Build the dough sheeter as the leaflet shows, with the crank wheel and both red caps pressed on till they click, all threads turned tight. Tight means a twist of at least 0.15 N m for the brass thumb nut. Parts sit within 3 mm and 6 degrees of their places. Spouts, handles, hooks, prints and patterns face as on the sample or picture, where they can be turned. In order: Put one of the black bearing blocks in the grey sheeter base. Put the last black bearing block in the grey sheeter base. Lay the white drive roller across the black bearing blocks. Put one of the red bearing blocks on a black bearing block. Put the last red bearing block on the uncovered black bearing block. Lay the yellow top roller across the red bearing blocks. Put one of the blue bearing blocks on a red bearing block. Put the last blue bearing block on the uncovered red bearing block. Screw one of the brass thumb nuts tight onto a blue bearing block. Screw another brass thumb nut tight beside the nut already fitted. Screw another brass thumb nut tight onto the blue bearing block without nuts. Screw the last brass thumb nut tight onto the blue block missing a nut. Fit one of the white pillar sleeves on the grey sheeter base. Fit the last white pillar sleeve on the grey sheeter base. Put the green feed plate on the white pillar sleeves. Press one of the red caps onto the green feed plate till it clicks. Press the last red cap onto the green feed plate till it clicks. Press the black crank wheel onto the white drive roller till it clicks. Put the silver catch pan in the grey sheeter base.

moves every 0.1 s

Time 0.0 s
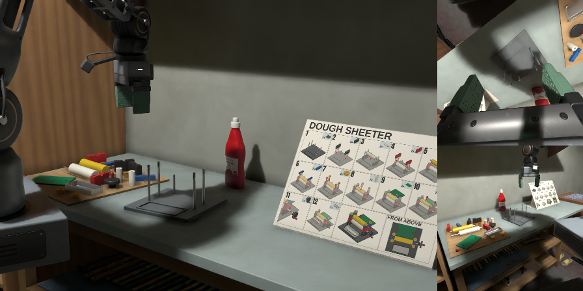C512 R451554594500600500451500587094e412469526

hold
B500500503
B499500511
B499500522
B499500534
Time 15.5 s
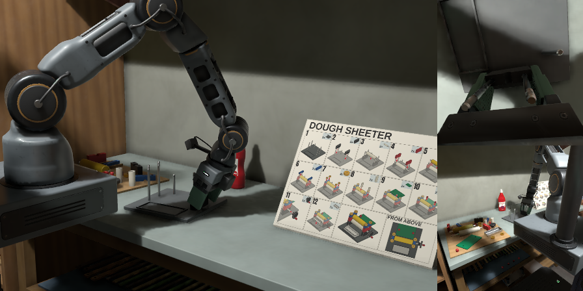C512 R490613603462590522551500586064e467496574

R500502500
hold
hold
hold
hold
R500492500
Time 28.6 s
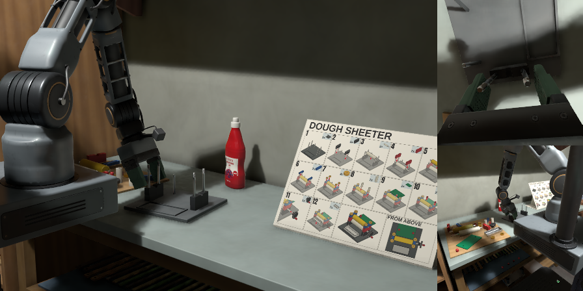C512 R457605623538590478449500414071e426484601

R499462501
R496466504501500501500
R486477514502502503500
R475489524503504505475
R467498532504504507500
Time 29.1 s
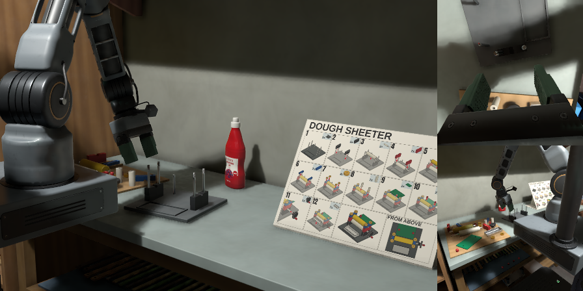C512 R449592630532593480446501416071e420476592

R463503536505505508500
R462506537505505508500
R461507538505505508500
R461506538506505508500
R461506537506505508500
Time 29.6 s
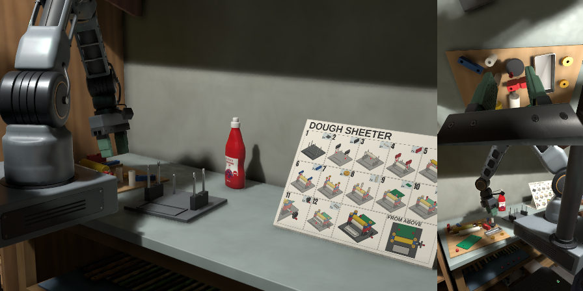C512 R428594650517598487439500421046e414481600

R461506537506506508500
R461506538507506508500
R462507538507505507500
R463510536507505507500
R469516530506504506500
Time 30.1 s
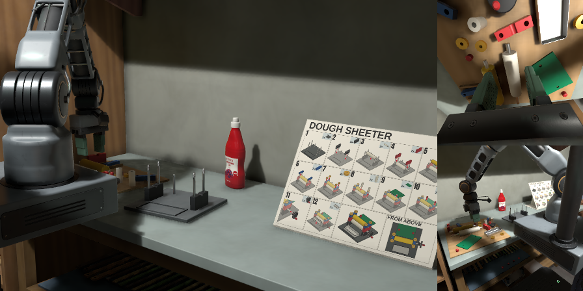C512 R408599670503600498431501427046e407489609

R477520523504503504500
R488519513502502503500
R496514505
R500507501
R500503500501500500500
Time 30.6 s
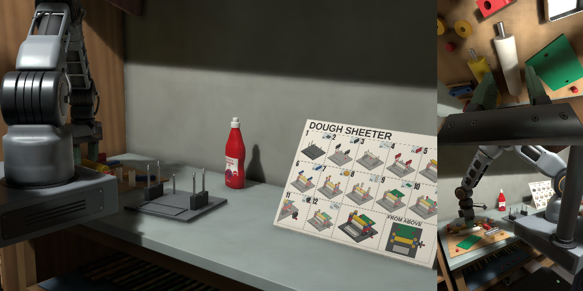C512 R403606675500600500430500429046e405495614

hold
hold
hold
R500506500
R500512500
R500517500
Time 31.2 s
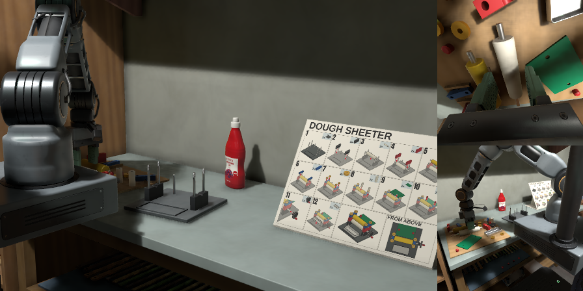C512 R403609675500600501430500429046e405497615

R500518500
R500515500
R500509500500500500472
R501505499
hold
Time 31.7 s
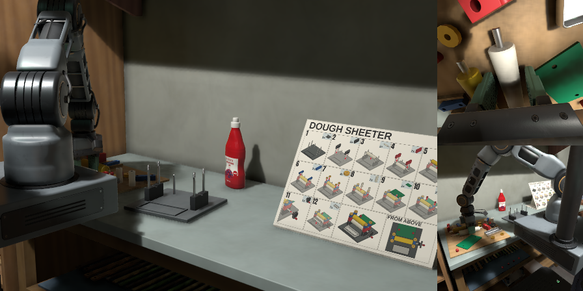C512 R403615675500600501430500429046e405501618

R500501500
hold
R500500500
hold
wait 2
R500493500
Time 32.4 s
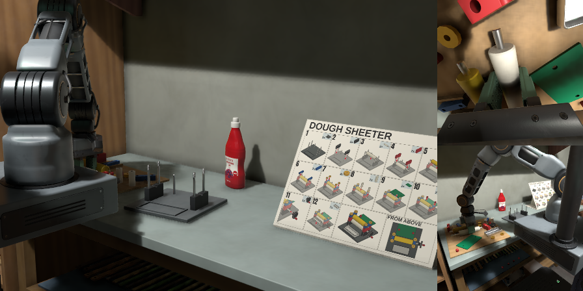C512 R403615675500600501430500429029e405501618

R501485499500502500500
R506479495500507500500
R511479490500513500500
R514482488500517500500
R515488487500518500500
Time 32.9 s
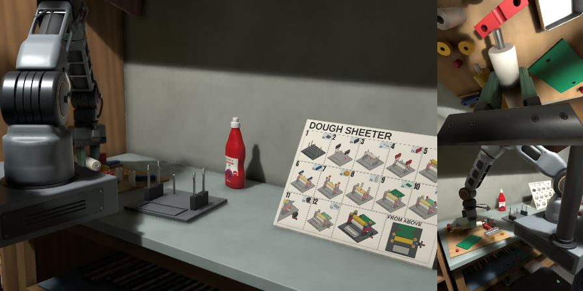C512 R407606671500600501418501442029e407493613

R516492487500518500500
R516493486500519500500
R516493486499519500500
R516494486500519500500
R516494486500519500500
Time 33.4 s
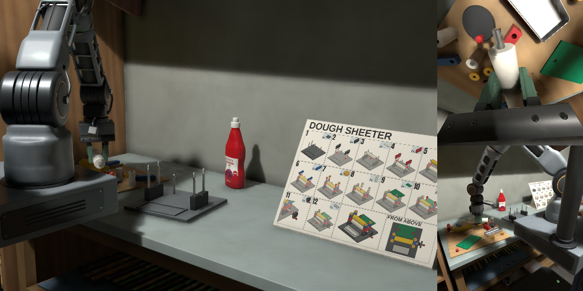C512 R416602664500600501403500474029e411488608

R516494486500518500500
R516493487500518500500
R515494486500519500500
R515494486500519500500
R516494486499519500500
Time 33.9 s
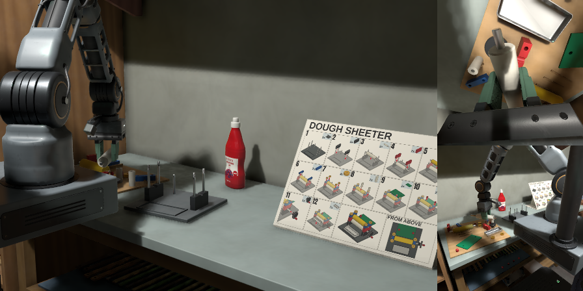C512 R424599656500600501400500510029e415483602

R516493487499519500500
R516494486500518500500
R516494486500518500500
R516494486500519500500
R515494486500519500500
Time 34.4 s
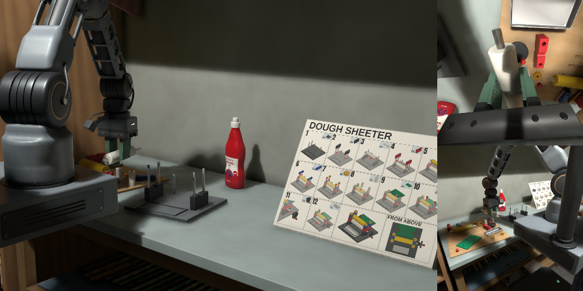C512 R433596649500600500410500544029e419479597

R515494486500518499500
R516493486500518499500
R516493487500519500500
R516494487500519500500
R516494486500519500500
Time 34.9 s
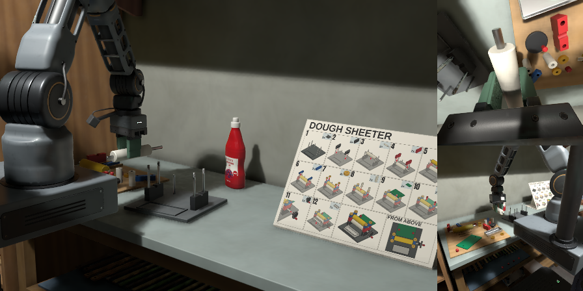C512 R441593641500600501431500573029e422476591

R515494486500519500500
R515494486500518500500
R516494486499518500500
R516494486499519500500
R516494487500519500500
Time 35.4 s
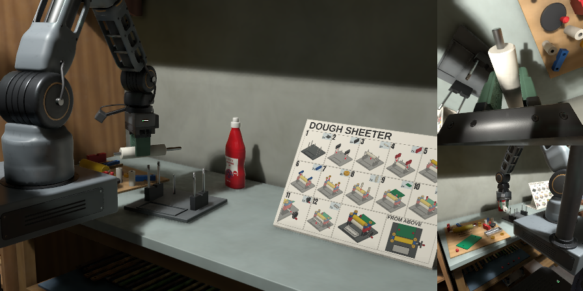C512 R450590633500600500461500592029e425474586

R516493487500518500500
R516493486500519500500
R515494486500519500500
R515494486500518499500
R516494486500518499500
